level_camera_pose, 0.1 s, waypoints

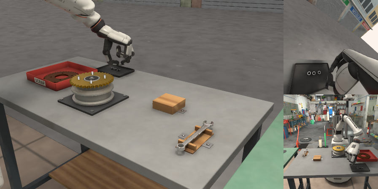R -99 367 1198, 5 100 2, 97 -5 24, 0, tips 24 51 154, 26 79 157, 9 64 91, -14 60 81, -31 59 74. Base. Camera 409, -1 39 92, 100 1 0
R475592549505600502597495524000t500500500i500500500m500500500r500500500l500500500 B500500500

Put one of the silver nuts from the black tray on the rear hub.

R470577537505600502597495524000t501503499i500497498l501500501 B500500499
